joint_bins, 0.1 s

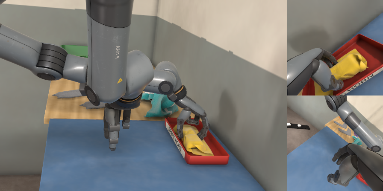R joints 131 52 -144 131 65 6 39, 446 -17 132, 0 1 -100, 25 97 1, 40, tips 17 18 124, 26 75 124, 6 75 124, -13 40 67. L joints 57 24 -41 48 44 -52 15, 785 169 31, 0 0 -100, -97 22 0, 50, tips 17 -14 124, 27 -80 124, 6 -80 124, -13 -40 66. Torso joints 623. Camera 183 -753 494, 39 87 -30, 92 -38 10

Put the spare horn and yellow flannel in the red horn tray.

128 128 128 128 128 128 128 107 128 128 128 128 128 128 128 128 128 128 128 128 129 128 128 126 129 126 127 131 128 128 128 128 128 128 128 128 128 128 128 128 128
